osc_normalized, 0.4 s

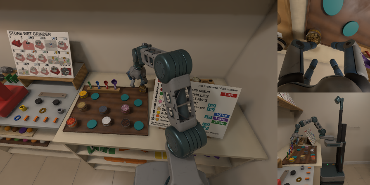R 670 244 961, 24 11 -96, 35 91 19, 68, tips 0 -43 157, 43 0 157, 0 44 157, -44 0 157. Base. Head 5 48. Camera 19 170 1566, 67 6 -74, 9 -100 0

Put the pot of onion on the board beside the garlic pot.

[-0.525, 0.233, 0.006, -0.006, -0.038, 0.265, 0.15, 0.000, 0.000, 0.000, 0.000, 0.000, 0.000, 0.000, 0.000, 0.000, 0.000, 0.000, 0.000, 0.000, 0.000, 0.000, 0.000, 0.000]
